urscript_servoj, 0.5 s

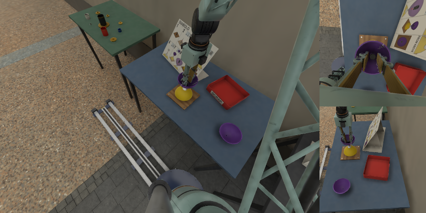R joints -48 35 112 0 32 142, 502 517 166, 0 0 -100, 100 -7 0, 35. Torso joints 147. Camera 24 258 758, 33 35 -88, 73 -68 0
servoj([-0.8304, 0.6173, 1.9628, 0.0005, 0.5658, 2.4709])
rq_move(204)
set_torso([0.147])

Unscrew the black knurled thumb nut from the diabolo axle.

servoj([-0.8295, 0.6167, 1.9634, 0.0046, 0.5656, 2.9430])
